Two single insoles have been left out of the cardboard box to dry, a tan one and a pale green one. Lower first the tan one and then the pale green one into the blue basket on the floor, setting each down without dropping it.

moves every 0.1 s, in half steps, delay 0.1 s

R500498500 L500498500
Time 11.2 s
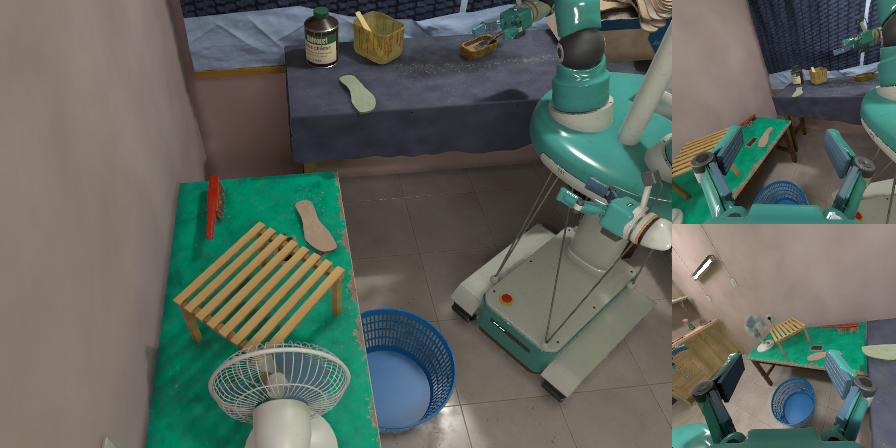C548 R597683587421508439444535575096e630610606 L616691448440507580578527556096e687627418

R488500499502498498500
R470502498504498496500
R444504494509496493500
R422506491513494489500
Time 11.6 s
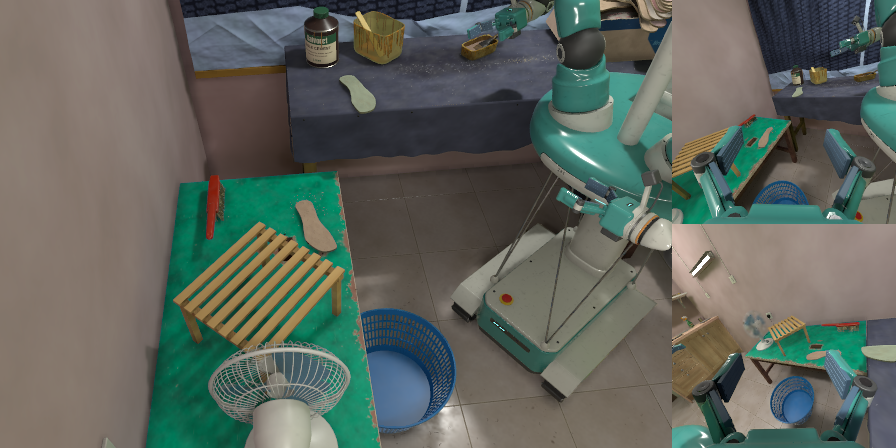C548 R593684586422511438444535575096e628609605 L616691448440507580578527556096e687627418

R407508486517492487500
R397506485519492487500
R393504483517494487500
R393502481517496487500
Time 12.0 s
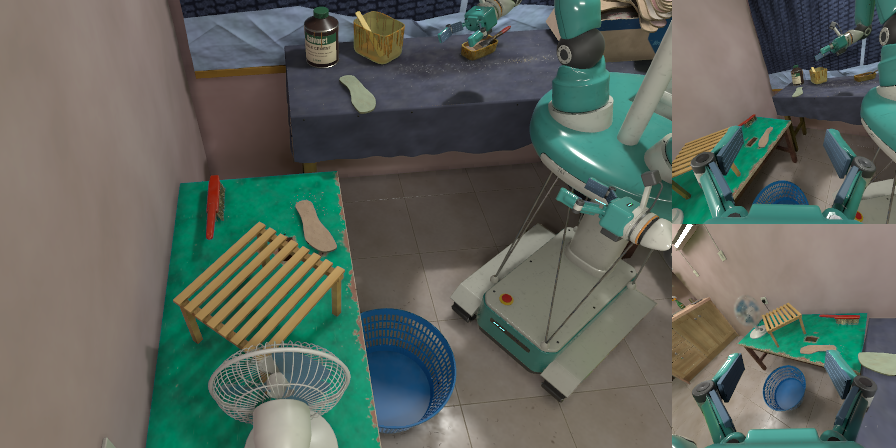C548 R571686583429525435442531575096e623605595 L616691448440507580578527556096e687627418

R393500479517496487500
R393496477517496489500
R393496475517498489500
R394498473515498489460
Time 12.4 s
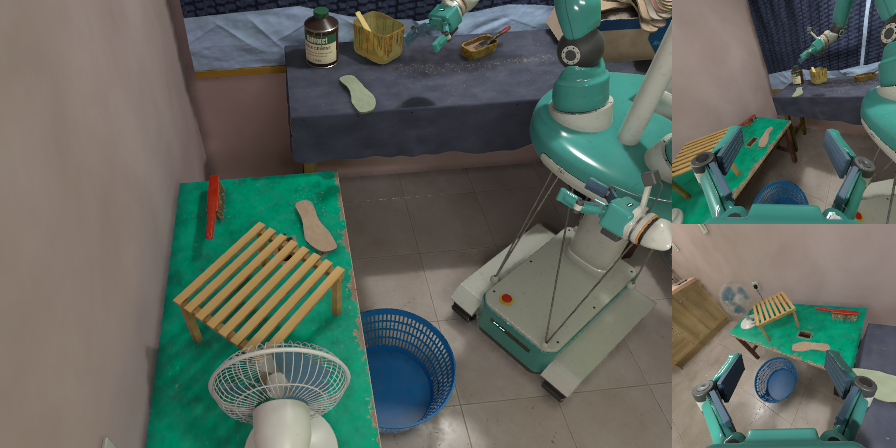C548 R551686579434538435441527576096e619604590 L616691448440507580578527556096e687627418

R394498471515498491460
R394498469515500491460
R396498467514502493500
R398498465512502495460
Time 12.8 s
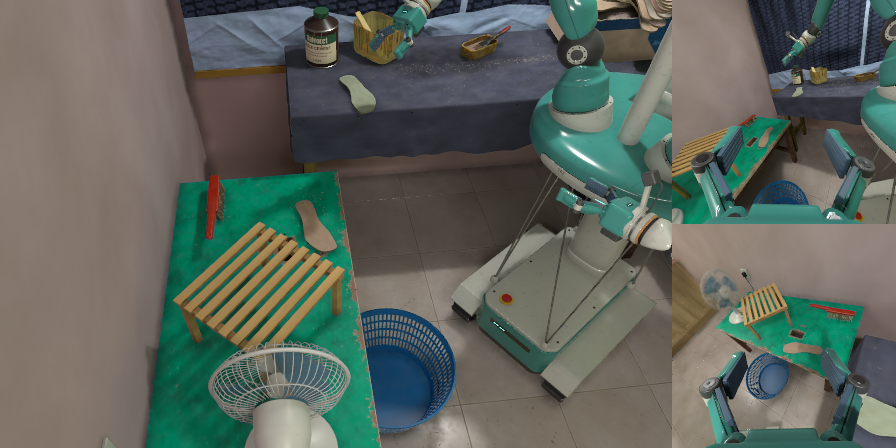C548 R524686571439551440442523578085e611607589 L616691448440507580578527556096e687627418

R398500465512500495460
R396502463512502495460
R396504461512504497464
R399504457512504499500
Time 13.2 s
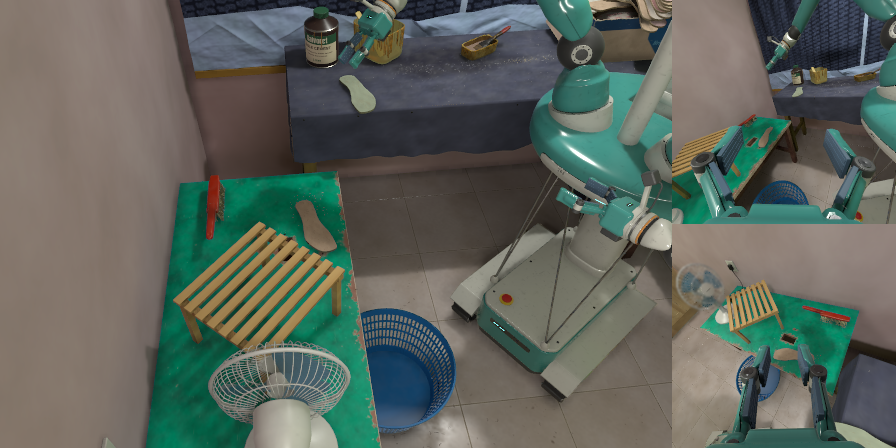C548 R505686564441558444443519580035e599614586 L616691448440507580578527556096e687627418

R399504457512504501500
R399506455510504503500
R401508453510506503500
R403510450512508503500
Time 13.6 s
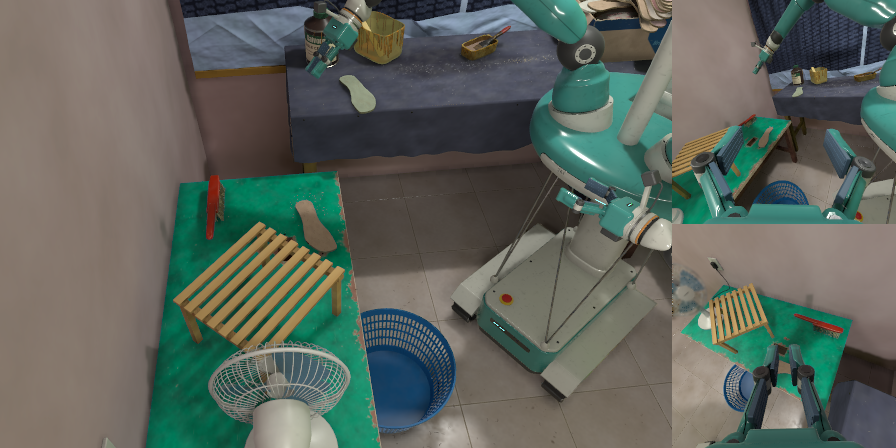C548 R480688553439563451445512583014e584626580 L616691448440507580578527556096e687627418

R409510448512510505500
R419510451512510507500
R438508460510510507500
R458506469506508504500
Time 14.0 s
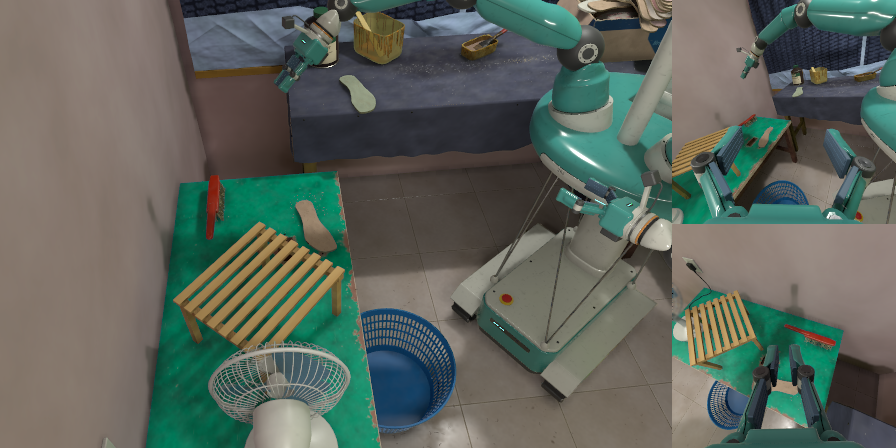C548 R461690541435565460450503587014e571643568 L615691448440507580578527556096e687627418

R477502482504506504500
hold
R500498502
hold
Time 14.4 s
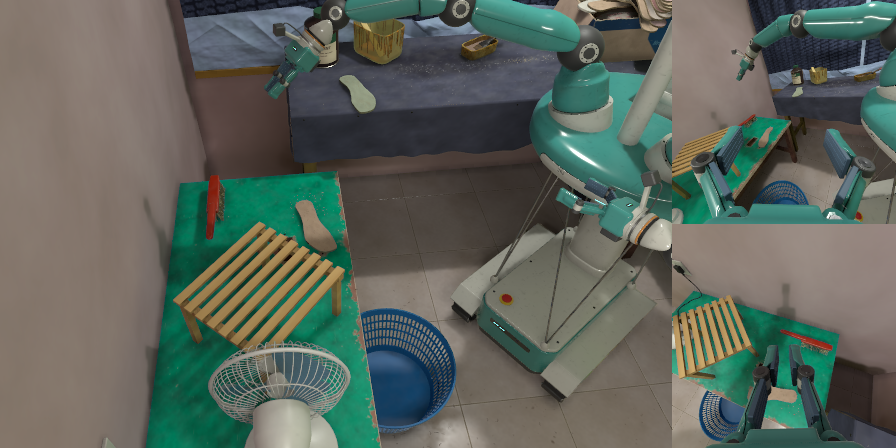C548 R457691538432564464453500588014e568651562 L615691448440507580578527556096e687627418

hold
hold
hold
R502496502
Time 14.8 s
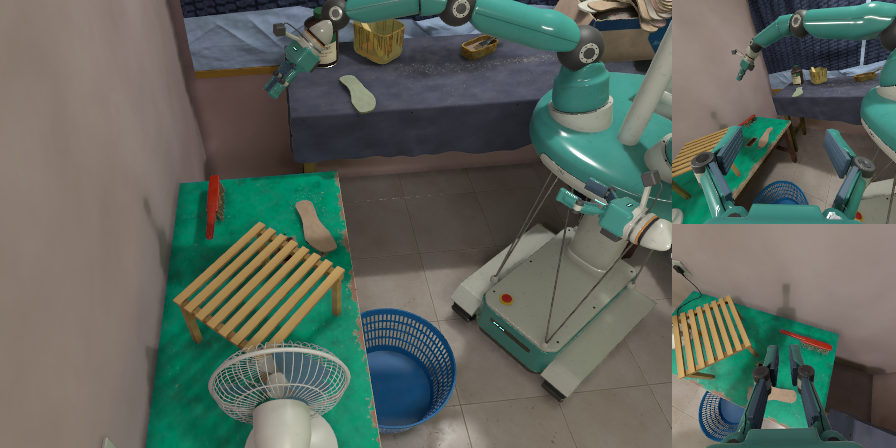C548 R457691538432564464453500588014e568651563 L615691448440507580578527556096e687627418

hold
R500496502
hold
hold
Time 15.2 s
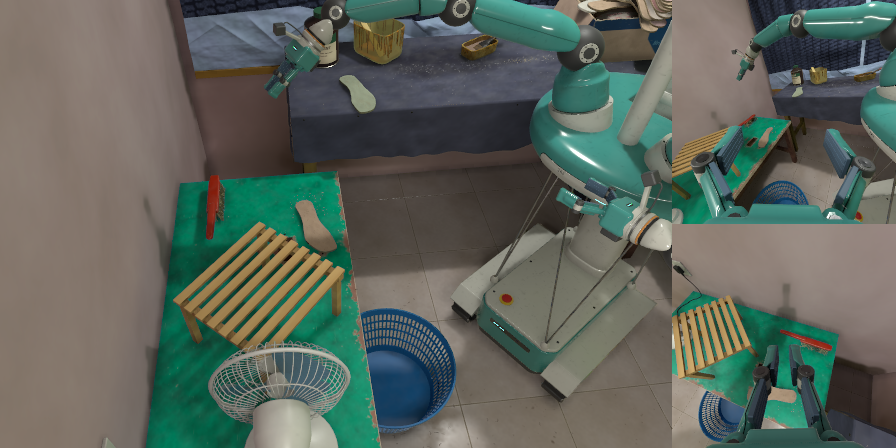C548 R457690538432564464453500588014e568651563 L615691448440507580578527556096e687627418

hold
R502500500 L502502502
R502508500e500512500 L502508502e500512500
R500516500e498524500 L502516500e500520500
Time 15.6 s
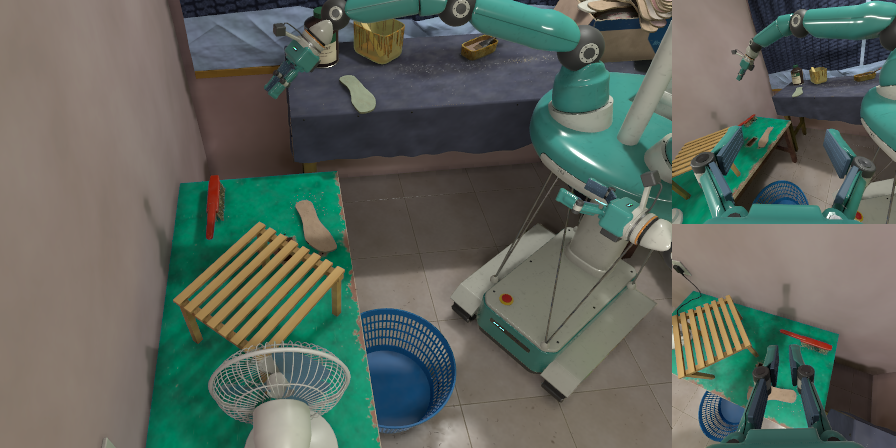C548 R457691538432564464453500588014e568651563 L616692448440507580578527556096e687627418

R500522500e498530500 L500522500e500526500
R500526500e500532500 L500528500e500530500
R502534502e500538500 L502534500e500538500
R502540502e500542500 L502540500e500542500
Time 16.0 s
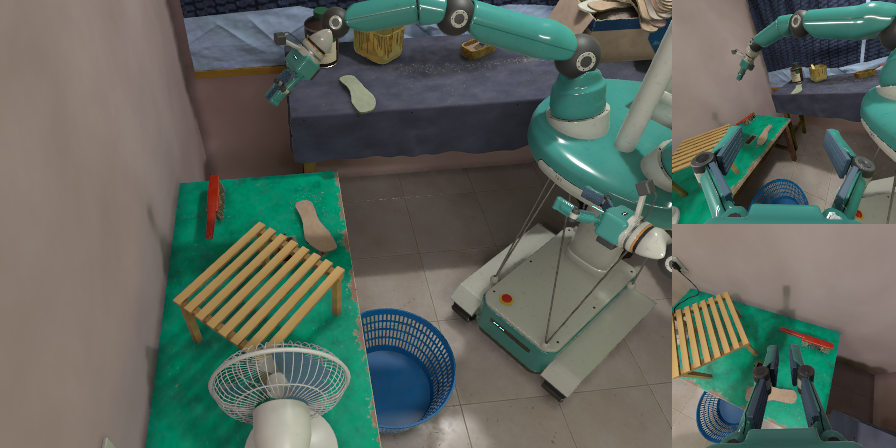C548 R457696538432564464453500588014e568657563 L616697448440507580578527556096e687633418

R502546502e500544502 L500546502e498548498
R502552500e500546502 L500552502e496552496
R500548500e498546500 L500548500e496550496
R500540500e498544500 L502540500e500542498
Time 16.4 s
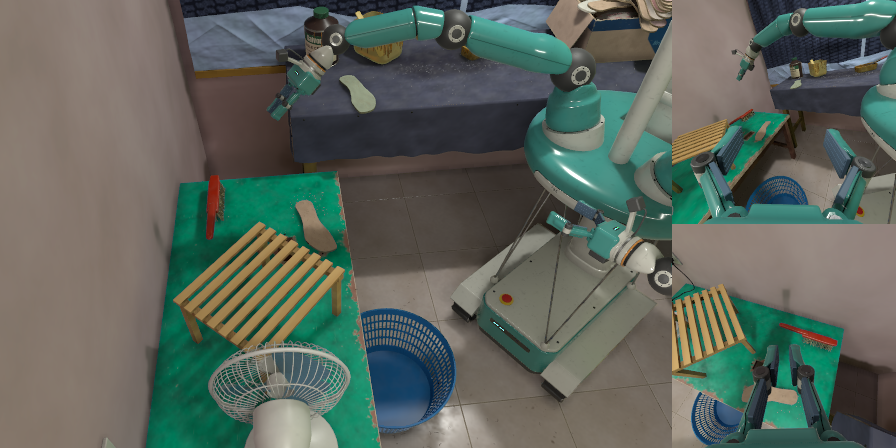C548 R457707538432564464453500588014e568666563 L616708448440507580578527556096e687643418

R502536500e500542500 L502536502e500540500
R502540502e500544500 L502540502e500544500
R502540500e500544500 L500542500e500544500
R500540500e500546500 L500542500e500544500
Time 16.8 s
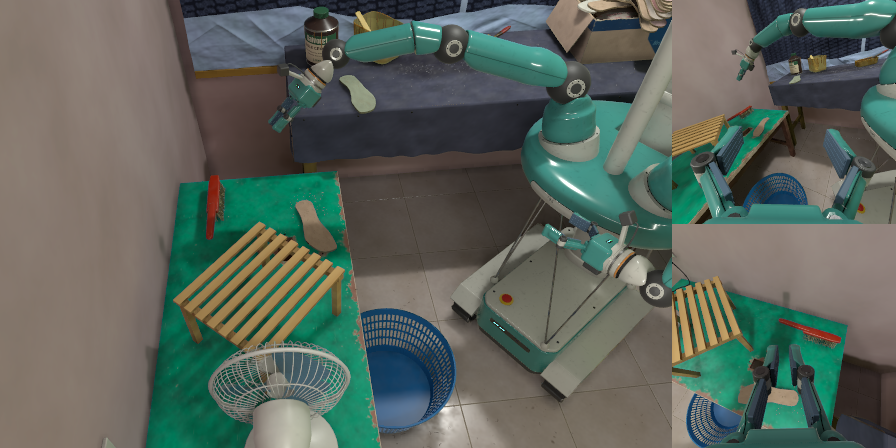C548 R457717538432564464453500588014e568676563 L616717448440507580578527556096e687653418

R500540500e500546500 L502540500e500544500
R502542502e500544500 L502542502e500544498
R502540502e500544500 L500540502e500542500
R500538500e500544500 L500540500e500544500
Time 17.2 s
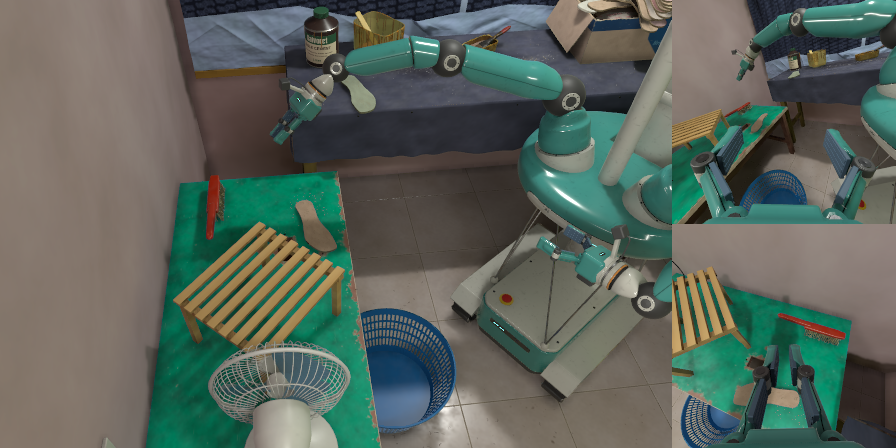C548 R457727538432564464453500588014e568686563 L616727448440507580578527556096e687663418

R500540500e500544500 L502540500e500544498
R502540500e500542500 L502540500e500542498
R502540502e500544500 L500540500e500544500
R502538502e500544500 L500538500e500542500
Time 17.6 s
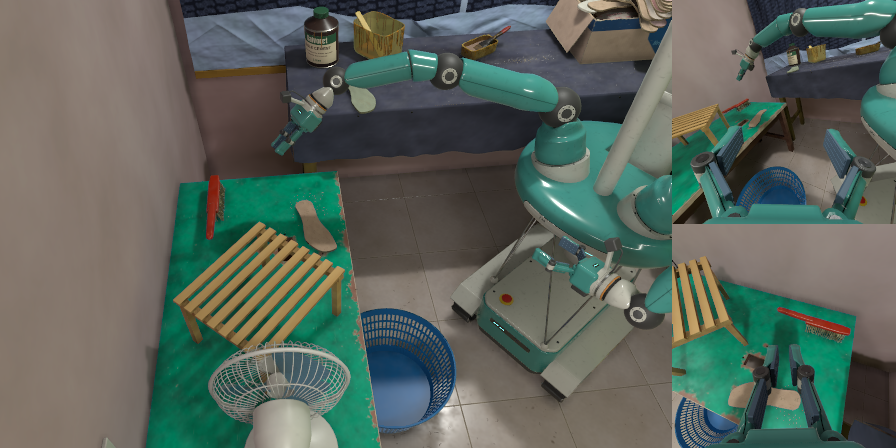C548 R457738538432564464453500588014e568695563 L616738448440507580578527556096e687672418

R500540500e500546500 L502540502e500542500
R500540500e498544500 L502542502e500544498
R502538500e500542500 L500540500e500542500
R502538500e500544500 L500538500e500542500
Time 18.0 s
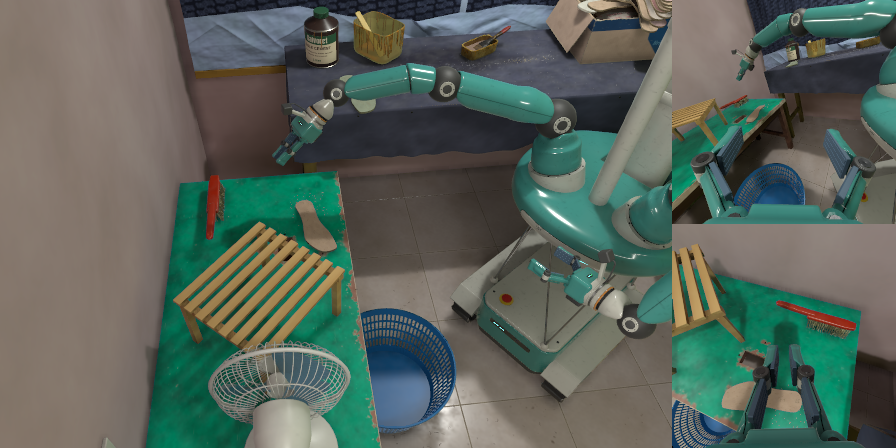C548 R457747538432564464453500588014e568705563 L616747448440507580578527556096e687682418

R500542500e500546500 L502542502e500544500
R500544500e498546500 L502542502e498544498
R502538500e500542500 L500538500e500540500
R502536502e500542500 L500538500e500542500
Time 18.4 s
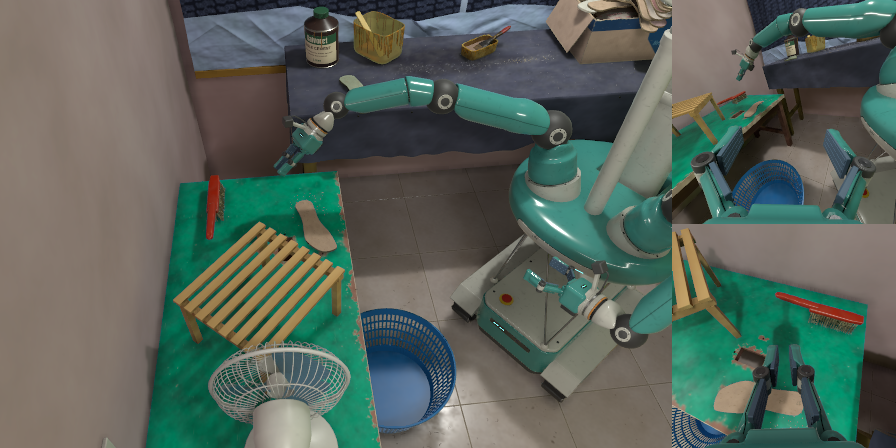C548 R457757538432564464453500588014e568714563 L616757448440507580578527556096e687691418

R502538502e500544500 L500540500e500544500
R500544500e498546500 L500542500e500546498
R500544500e498546500 L502542500e500544498
R500540500e498544500 L502540500e500544498
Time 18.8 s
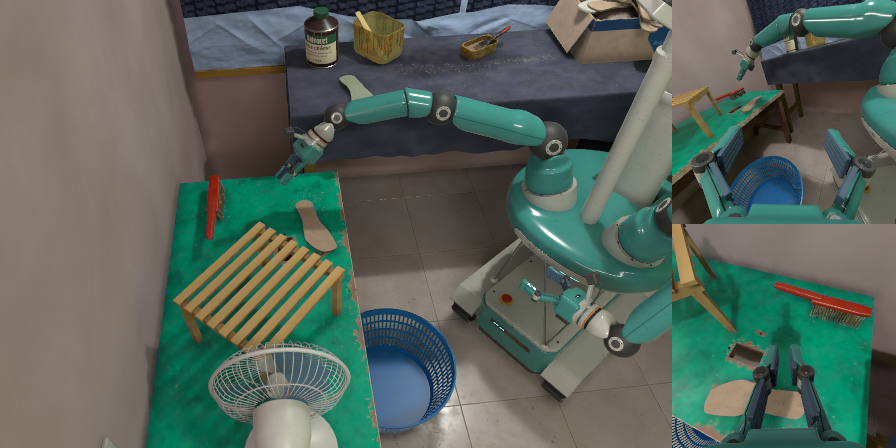C548 R457766538432564464453500588014e568724563 L615766448440507580578527556096e687701418

R502536502e500542500 L500538502e500542500
R502536500e500544500 L500538502e500542502
R500534500e500544498 L502534500e502540502
R500530500e500542498 L502530500e504536504
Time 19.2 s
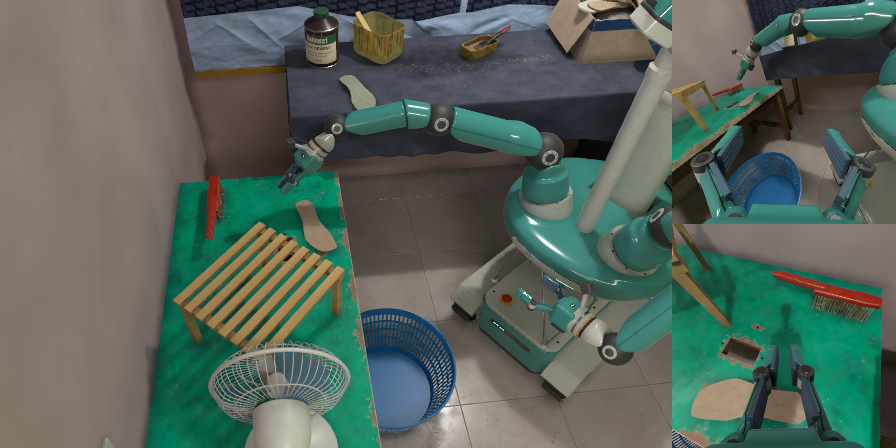C548 R457775538432564464453500588014e568733563 L616776448440507580578527556096e687710418

R502522500e500532500 L500522500e502528502
R502514500e500520500 L500516500e498520498
R500506502e498512500 L502508500e498510498
R500504502
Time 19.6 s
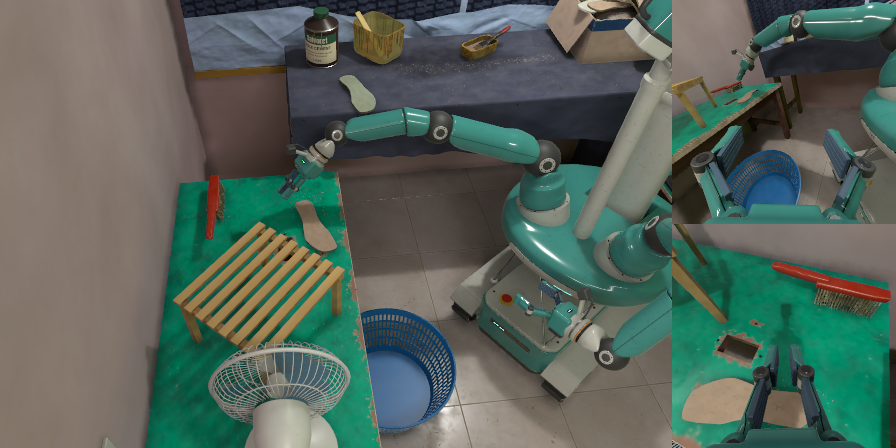C548 R457780538432564464453500588014e568740563 L616780448440507580578527556096e687716419

hold
hold
hold
hold
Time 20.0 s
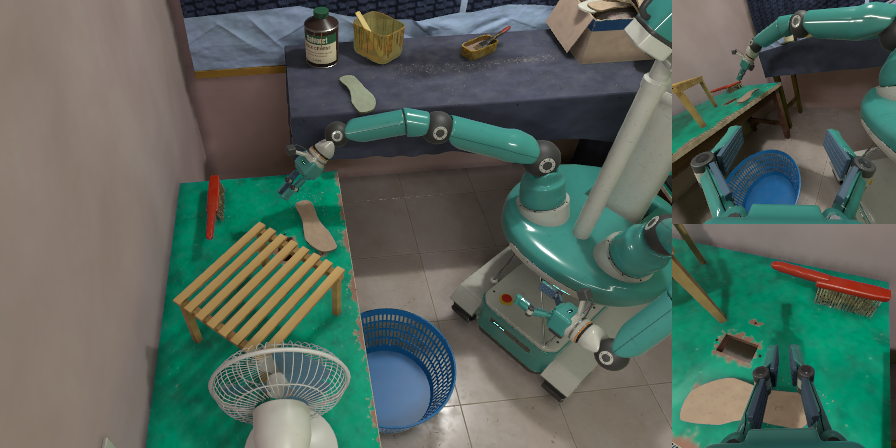C548 R457780538432564464453500588014e568741563 L616781448440507580578527556096e688717418

R502504500e500510500 L500504500e498508500
R502516500e500522500 L500518500e498522500
R500534500e498538500 L500534502e498536500
R500544500e498544500 L500544502e498546498
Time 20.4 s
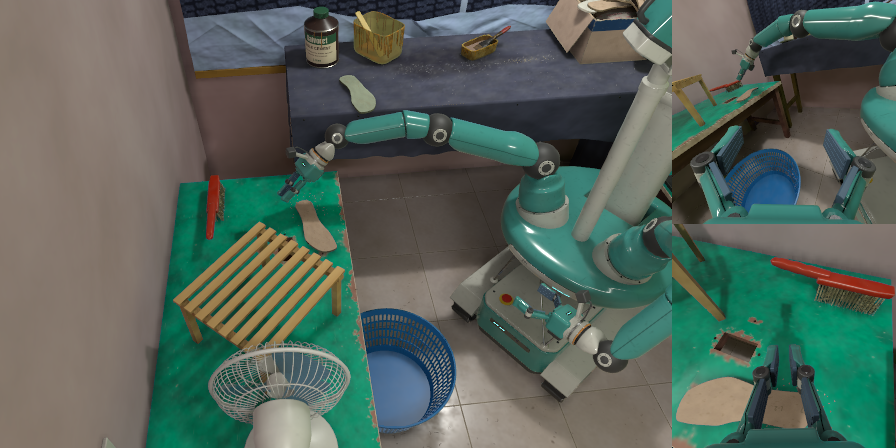C548 R457783538432564464453500588014e568743563 L616784448440507580578527556096e687719418

R500548500e500546500 L500548500e498550496
R500544500e500544500 L500544500e498546498
R502534500e500542500 L502536500e502540500
R502520502e500530500 L502520500e502526502
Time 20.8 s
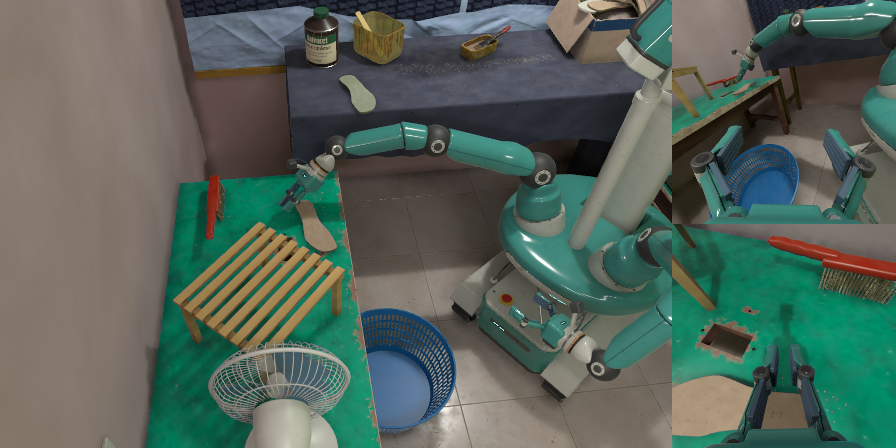C548 R457794538432564464453500588014e568753563 L615794448440507580578527556096e687729418

hold
hold
hold
R500500500
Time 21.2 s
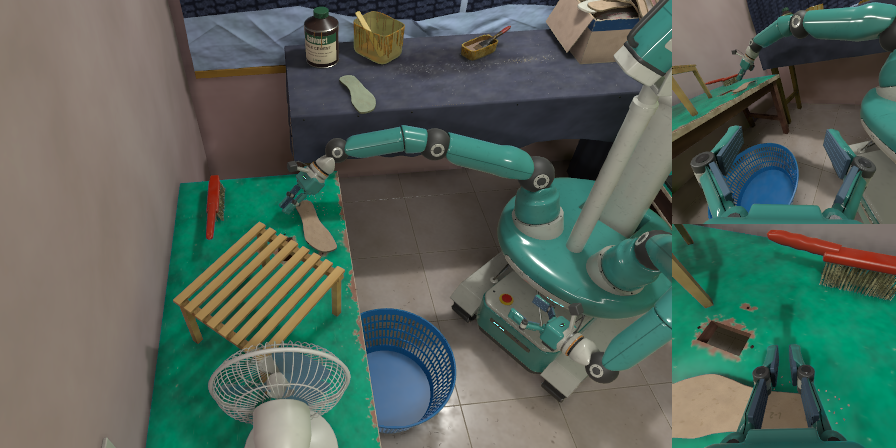C548 R457796539432564464453500588014e568756563 L616796448440507580578527556096e688732419

hold
R502500500
R504504500
R504506500
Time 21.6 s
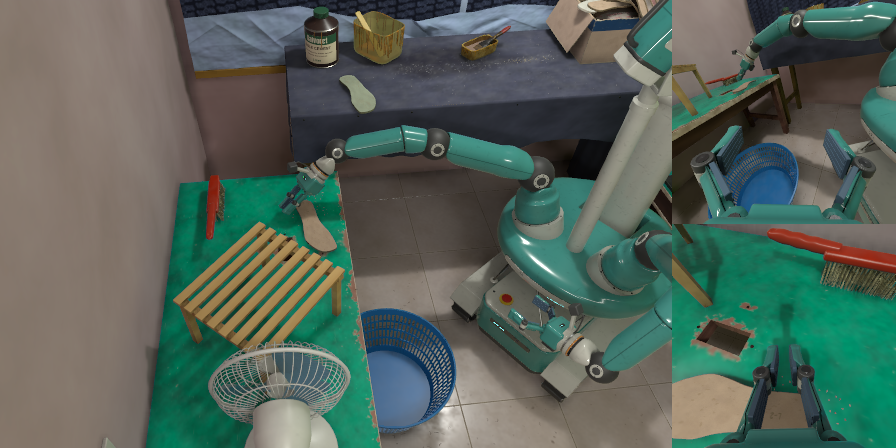C548 R457796538432564464453500588014e568756563 L616796448440507580578527556096e688732418

R504508502
R504508500500498500500
R502508500
R502508500
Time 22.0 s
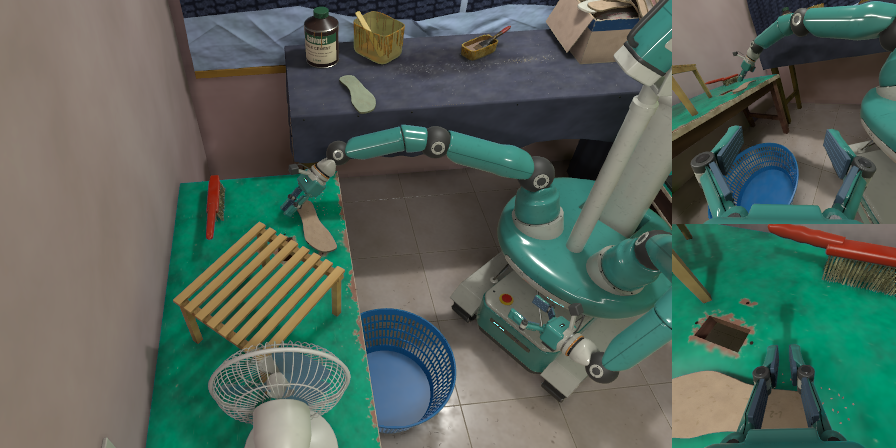C548 R458798538432564464453500588014e568755564 L616796448440507580578527556096e688732418

R502508500
R502508500
R502510500
R502508500
